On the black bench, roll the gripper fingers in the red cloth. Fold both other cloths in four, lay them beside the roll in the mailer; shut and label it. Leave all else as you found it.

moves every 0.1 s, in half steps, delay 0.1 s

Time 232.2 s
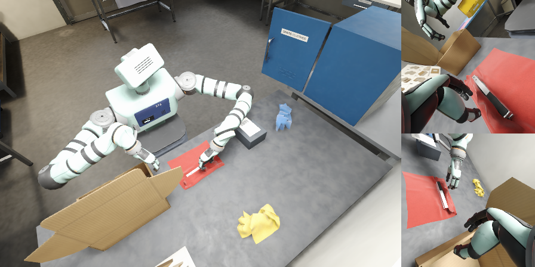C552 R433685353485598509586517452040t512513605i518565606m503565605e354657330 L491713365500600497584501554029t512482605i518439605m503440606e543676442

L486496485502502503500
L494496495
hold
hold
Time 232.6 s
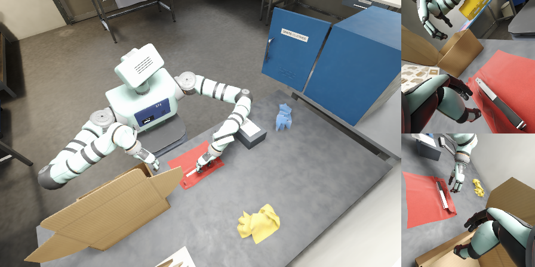C552 R433685354485598509586517452040t512513605i518565606m503565605e354657330 L489713362499600499585502553030t512482605i518439605m503440606e542676439

L500498500t500501500i500499500m500499500
Lt500502500i500498500m500498500
L500500500500498500500t500504500i500497500m500496500
L500500500t500502500i500498500m500498500
L500500497500498500500t500505500i500496500m500495500
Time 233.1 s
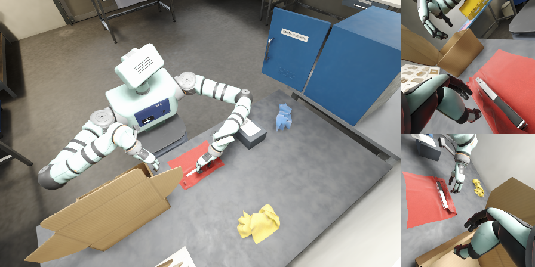C552 R433685353485598509586517452040t512513605i518565606m503565605e354657330 L489713362499600499584502554033t512483605i518438605m503438606e542676438

L500500497500498500500t500502500i500498500m500499500
L500500497500498500500t500506500i500494500m500494500
L502500496500498500500t500502500i500498500m500499500
L502500496500496500500t500507500i500494500m500494500
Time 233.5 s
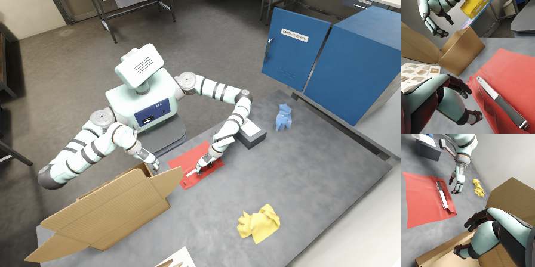C552 R433685353485598509586517452040t512513605i518565606m503565605e354657330 L490714361499600499584502555042t512488605i518433605m503433606e541677438

L500500497t501502500i500499500m500499500
L500500497t501507500i500494500m500493500
L500500497500498500500t500502500i500498500m500498500
L500500497t500507500i500493500m500493500
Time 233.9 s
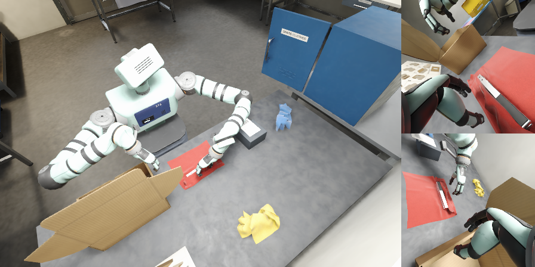C552 R433685353485598509586517452040t512513605i518565606m503565605e354657330 L490715360499600499583502556052t513493605i518429605m503428606e541677437

L500500497500498500500t500502500i500498500m500498500
L500500497500496500500t500507500i500493500m500493500
Lt500503500i500497500m500497500
L502500499499498498500t500508500i500492500m500492500
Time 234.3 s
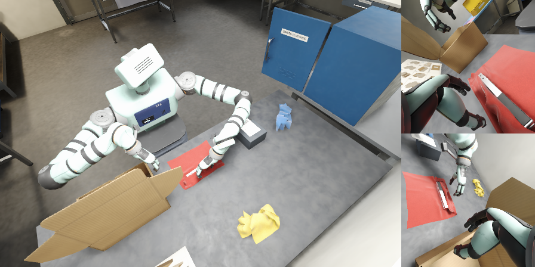C552 R433685353485598509586517452040t512513605i518565606m503565605e354657330 L490715359498600499581502558062t513498605i518423606m503423606e541677437

L500500497t500503500i500497500m500497500
L500500497500498500500t500507500i500494500m500492500
L502502499m500496500
L502504499500498500500t500506499i500495499m500494499
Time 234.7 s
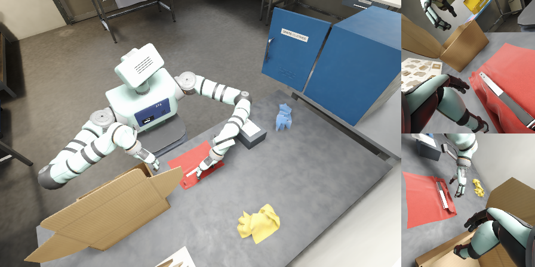C552 R433685353485598509586517452040t512513605i518565606m503565605e354657330 L491716358499600499580501559076t513504605i518416606m503416606e541678436

L500506497
L500512497
L502516499
L500518500
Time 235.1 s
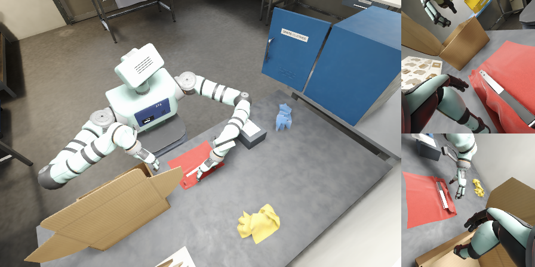C552 R433685353485598509586517452040t512513605i518565606m503565605e354657330 L491719357499600499580501560081t513509604i518413605m503412605e540679436

L500518500
L500518500
L498516501
L496508505
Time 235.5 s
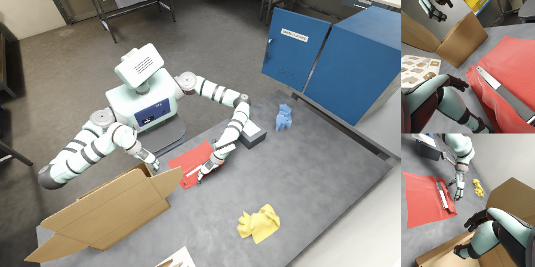C552 R433685353485598509586517452040t512513605i518565606m503565605e354657330 L491724356499600499580501560081t513509604i518413605m503412605e540682436

L496500508
L494498509
L494496509
L494496509
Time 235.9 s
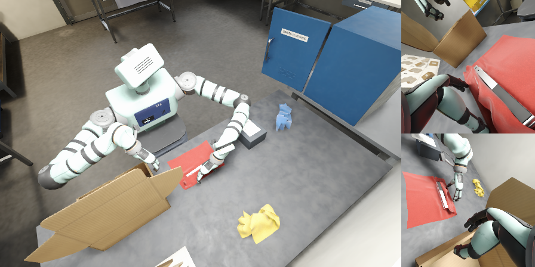C552 R433685353485598509586517452040t512513605i518565606m503565605e354657330 L491724357499600499580501560081t513509604i518413605m503412605e540682437

L494498509
L494498509
L494496509
L493496510
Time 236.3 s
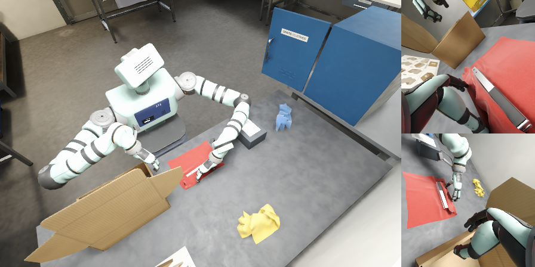C552 R433685353485598509586517452040t512513605i518565606m503565605e354657330 L490724359499600499580501560081t512509604i518413605m503412605e541682438

L493496510
L496496511
L497494510t501500500
L496492508
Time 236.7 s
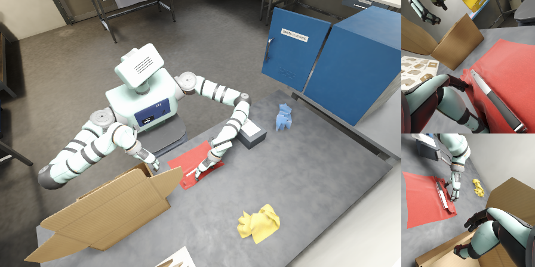C552 R433685353485598509586517452040t512513605i518565606m503565605e354657330 L488724361499600499580501560081t512509604i518413605m503412605e541682439

L493492508
L493494508
L494494509
L494492509
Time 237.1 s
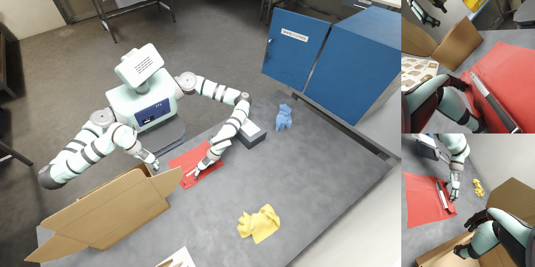C552 R433685353485598509586517452040t512513605i518565606m503565605e354657330 L487723362499600499580501560081t513509604i518413605m503412605e541681440

L496492508
L496494508
L494494509
L494492509
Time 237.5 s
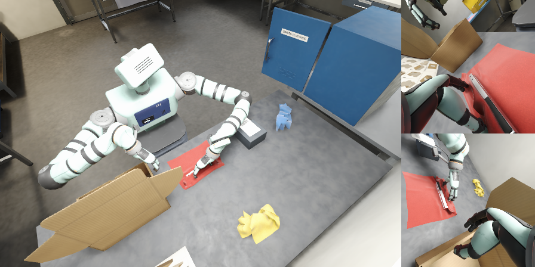C552 R433685353485598509586517452040t512513605i518565606m503565605e354657330 L487722364499600499580501560081t513509604i518413605m503412605e542680441

L494492509
L494494509
L494494509
L494494509
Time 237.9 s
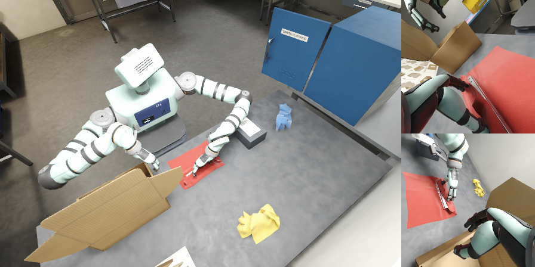C552 R433685353485598509586517452040t512513605i518565606m503565605e354657330 L486721366499600499580501560081t513509604i518413605m503412605e542680441

L493496510
L493498510
L493498510
L494496512
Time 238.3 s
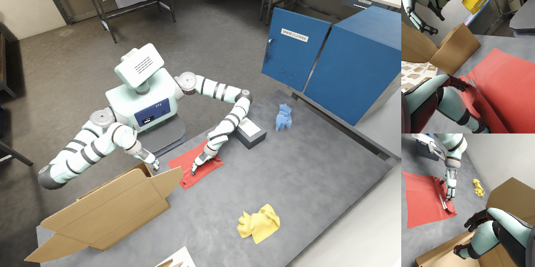C552 R433685353485598509586517452040t512513605i518565606m503565605e354657330 L484721367499600499580501560081t513509604i518413605m503412605e543680442

L493496513
L491498512
L493498510
L493498510
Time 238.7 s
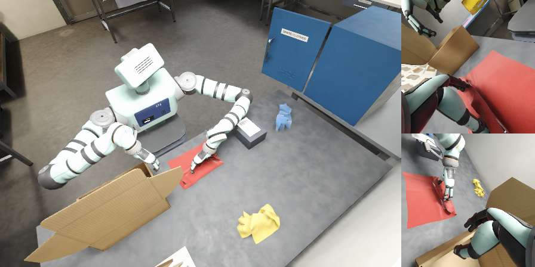C552 R433685353485598509586517452040t512513605i518565606m503565605e354657330 L483721370499600499580501560081t513509604i518413605m503412605e543679443

L493498510
L494496512
L493496513
L493498510
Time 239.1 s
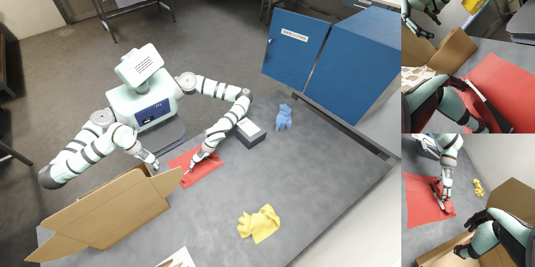C552 R433685353485598509586517452040t512513605i518565606m503565605e354657330 L482721372499600499580501560081t513509604i518413605m503412605e543679444

L493500510
L493500510
L493500510
L493502510
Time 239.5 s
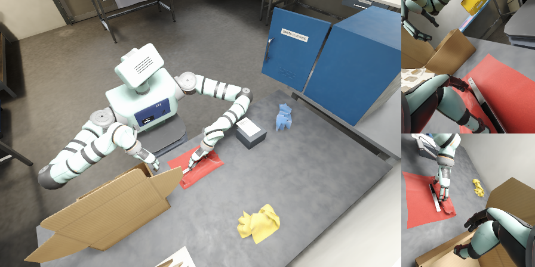C552 R433685353485598509586517452040t512513605i518565606m503565605e354657330 L480721374499600499580501560081t513509604i518413605m503412605e544679445

L494502509
L494502509
L494498509
L494486509
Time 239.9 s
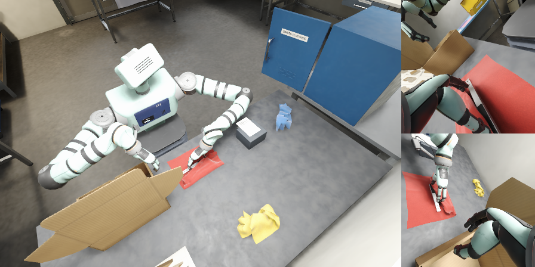C552 R433685353485598509586517452040t512513605i518565606m503565605e354657330 L479722376499600499580501560081t513509604i518413605m503412605e544680446

L496476508
L496474505
L496474505
L496478505
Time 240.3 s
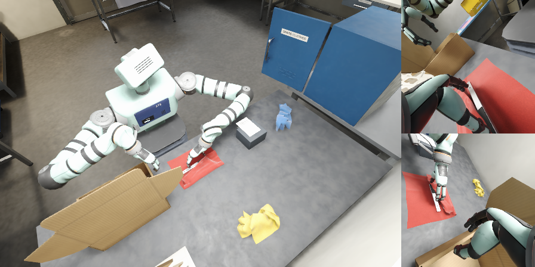C552 R433685354485598509586517452040t512513605i518565606m503565605e354657330 L479718377499600499580501560081t513509604i518413605m503412605e544676446

L498486504
hold
L498496501
L498496501
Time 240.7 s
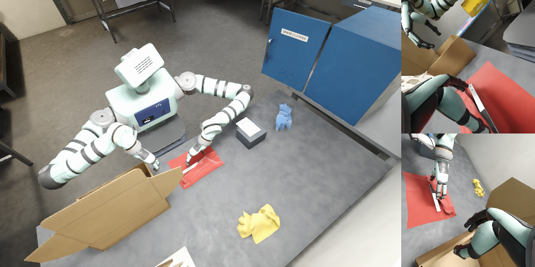C552 R433685353485598509586517452040t512513605i518565606m503565605e354657330 L478716377499600499580501560081t513509604i518413605m503412605e544675446

hold
hold
R498488504e494482505 L500488503e498486501
R496472505499500498500e485454514 L498472504497498500500e495470506
R496456505e485436519 L498456504e490460507
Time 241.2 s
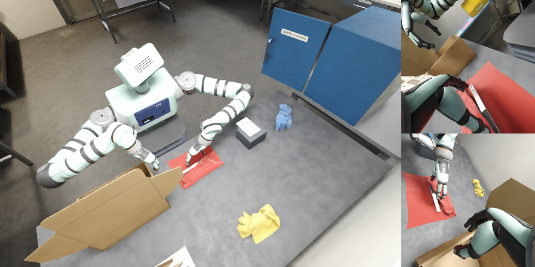C552 R433682354485599508586517452040t512513605i518565606m503565605e353651331 L478713377499600498580502560081t513509604i518413605m503412605e544672447

R496448505e487432520 L496448505e489456506
R498448504e491438517 L498448504e488456504
R500454500e494448515 L500456500e488460504
R500460500e494452512 L500460500e488462504
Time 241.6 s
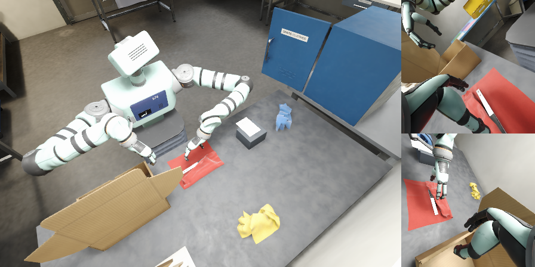C552 R432671354485599508586517452040t512513605i518565606m503565605e350637336 L478702378499600498580502560081t513509604i518413605m503412605e542662449

R500460500e495452514 L500458500e489462506
R498460501e496454511 L498460501e490462503
R500462503e497456510 L498462501e490464503
R501458502e497454510 L500460503e490464503
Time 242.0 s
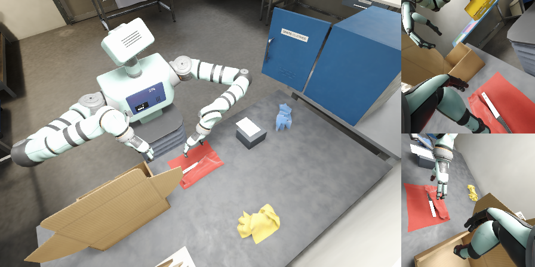C552 R433663354485599508586517452040t512513605i518565606m503565605e349626339 L478694377499600498580502560081t513509604i518413605m503412605e540653450

R500460500e497456510 L501462502e491464504
R498464501e497458510 L500464500e491468502
R500470500e499462508 L500470500e491472502
R500482500e499470506 L498482501e491482502
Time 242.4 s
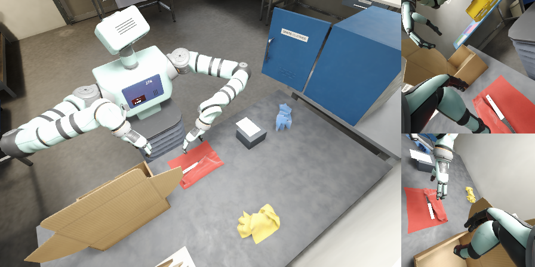C552 R433655354485599508586517452040t512513605i518565606m503565605e348616341 L478686377499600498580502560081t513509604i518413605m503412605e538645451

R500494500500500500500e500484503 L500494503500500500500
Re502500499
hold
hold
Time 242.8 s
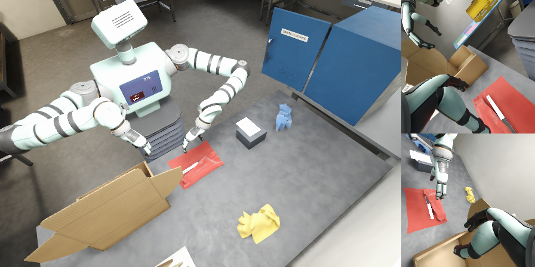C552 R433655353485599508586517452040t512513605i518565606m503565605e348615341 L478686377499600498580502561081t513509604i518413605m503412605e537645452

L498496501
R501500504t501501500i500499500 L500496503
R506506505498504497500 L504498505
R518518504494512495500t501503500i500498500m500499500 L509500506502502499500t500498501i500501501m501502501
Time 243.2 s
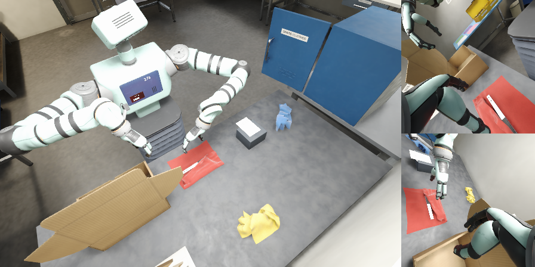C552 R434656354486599508586516451039t513513604i518565606m503565605e348615341 L479686377499600498580502560081t513509604i518413605m503412605e537645452

R532532503490520490500t501510499i500494499m500497499 L518502507
R541542504486524485500t500504500i500495500m500495500 L526504508500502500500t500496501i500503501m500501500
R545546506485526484500t500504500m500498500 L527506509500504500500t500491502i499506501m500502500
R548548506483526485500t500509498i500493499m500496499 L527506509t500497501i500502500m500503500
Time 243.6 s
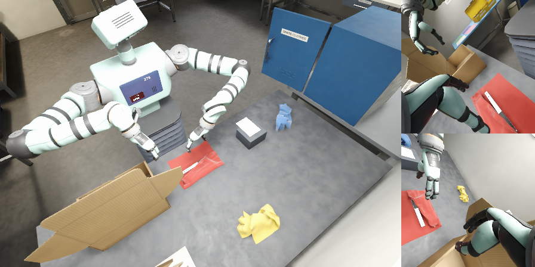C552 R443666354496600501577504436029t513519604i518560605m503562605e358619338 L484688379499600499581501559077t513505605i518417606m503414605e538645455

R546548505483526485500t500502500i500497500m500497500 L527506509500502500500t500496501m500502500
R545548506485526484500t500503500i500496500m500495500 L527506509500502500500t500503499i500494498
R545550506485528484500t499500501 L524506509502504499500t500500499i500497498m500503500
R544552504483528485500t500502500i500495500m500495500 L526506508t500499499i500497498m500505500
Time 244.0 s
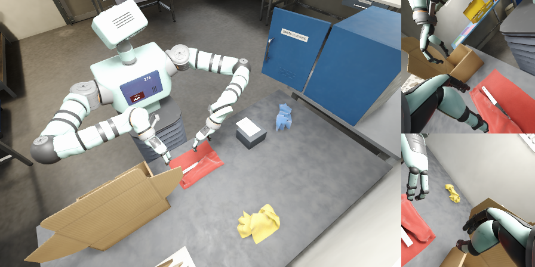C552 R453677354506599489562488422021t513523604i518555605m503557605e374625337 L490690380499600500582501557073t513503605i517419607m504416605e539646459

R540554502483526485500t500503500i500496500m500495500 L526506508500502500500i500498499
R536558500487522487500t500502500i500499500m500497500 L527506509500502500500t500496500i500502499m500504500
R530568497492512493500t500507498i500496498m500498499 L526506508500502497500t500496501i500496499m500501500
R524578492t500499500i500499500m500499500 L523506507500504497500t500499500i500492498m500501500
